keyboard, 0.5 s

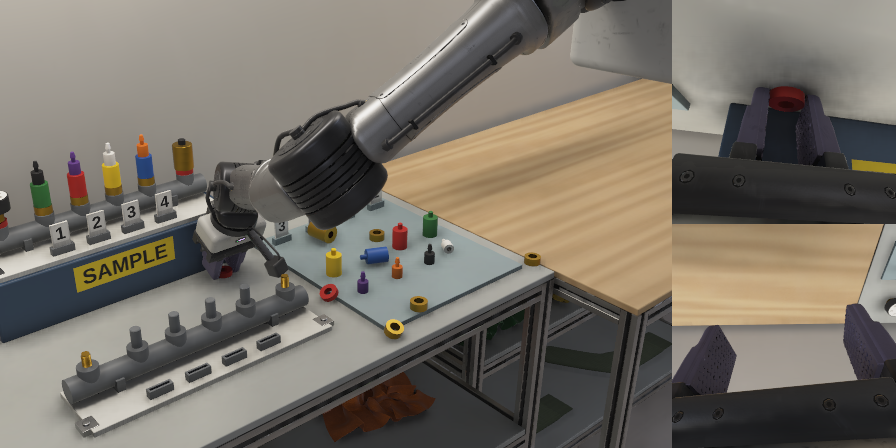R 311 371 1536, 0 100 0, -66 0 -75, 94. L -188 649 1183, -27 90 34, -78 0 -63, 27. Base. Camera 1428, 0 44 90, 100 1 0

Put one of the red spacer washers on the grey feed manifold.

L> a22 r70 s57 x27
